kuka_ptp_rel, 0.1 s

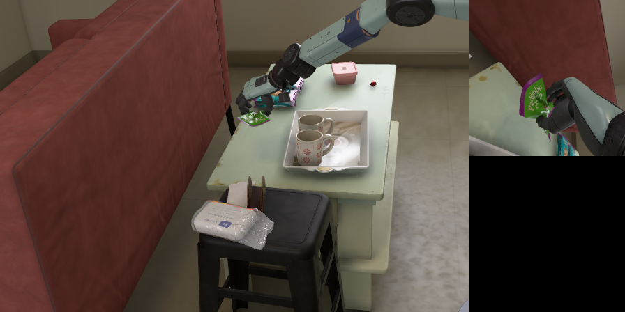R joints -2 86 -36 48 -87 -12 96, 820 -191 616, 16 -36 -92, 99 9 14, 40, tips 15 19 124, 21 75 125, 4 75 125, -12 70 122, -28 71 109. Camera 390 1440 1409, 26 -84 -48, -96 -25 -9

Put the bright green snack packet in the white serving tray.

PTP_REL {A1 0.86, A2 -0.06, A3 0.64, A4 -0.08, A5 3.62, A6 2.30, A7 -1.61}
GRIP(38.8)
